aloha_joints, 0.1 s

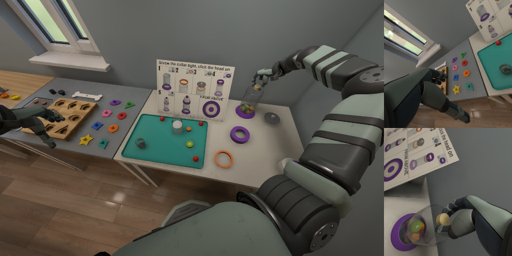R joints 145 55 6 65 22 -37 -71, 544 -547 193, 0 0 -100, 99 13 0, 28, tips 12 19 105, 20 58 105, 5 60 105, -8 35 49. L joints 161 54 47 118 69 -11 -31, 462 278 299, 0 -1 -100, -100 0 0, 81, tips 13 10 103, 18 -89 104, 3 -89 105, -11 -90 102. Torso joints 669. Base. Head -20 54. Camera 122 -26 612, 55 -20 -81, -34 -94 0
[2.818, 0.941, 0.825, 2.052, 1.197, -0.192, -0.549, 1.00, 0.013, 0.010, 0.103, 0.018, -0.089, 0.104, 0.003, -0.089, 0.105, -0.011, -0.090, 0.102, 2.530, 0.955, 0.107, 1.139, 0.392, -0.653, -1.239, 0.35, 0.012, 0.019, 0.105, 0.020, 0.058, 0.105, 0.005, 0.060, 0.105, -0.008, 0.035, 0.049, 0.669, 0.000, 0.000, 0.000, -0.350, 0.943]

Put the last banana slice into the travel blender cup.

[2.818, 0.942, 0.825, 2.052, 1.197, -0.192, -0.550, 1.00, 0.013, 0.010, 0.103, 0.018, -0.089, 0.104, 0.003, -0.089, 0.105, -0.011, -0.090, 0.102, 2.570, 0.929, 0.098, 1.195, 0.400, -0.657, -1.257, 0.40, 0.012, 0.015, 0.105, 0.020, 0.062, 0.105, 0.005, 0.064, 0.105, -0.008, 0.035, 0.049, 0.669, 0.000, 0.000, 0.000, -0.349, 0.942]
